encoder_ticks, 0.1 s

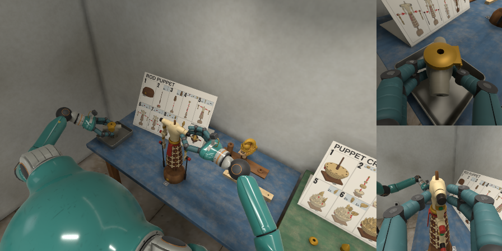R joints 61 57 -26 118 123 -33 43, 470 -4 317, 12 99 -2, 99 -12 2, 26, tips 0 -22 145, 12 21 146, -12 21 147. L joints 13 45 36 90 -84 78 -156, 459 468 51, 60 -59 -53, -70 -71 0, 34, tips 0 26 145, 12 -25 146, -12 -24 147. Torso joints 402. Base. Camera -80 -380 991, 60 41 -69, 60 -80 4
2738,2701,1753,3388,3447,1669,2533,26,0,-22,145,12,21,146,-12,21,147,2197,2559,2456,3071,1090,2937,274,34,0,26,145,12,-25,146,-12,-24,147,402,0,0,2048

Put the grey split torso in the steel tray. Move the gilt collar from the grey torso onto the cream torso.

2738,2701,1752,3387,3447,1669,2533,27,0,-22,145,12,21,146,-12,22,147,2198,2556,2452,3065,1088,2935,266,19,0,10,140,12,-13,143,-12,-13,144,402,0,0,2048
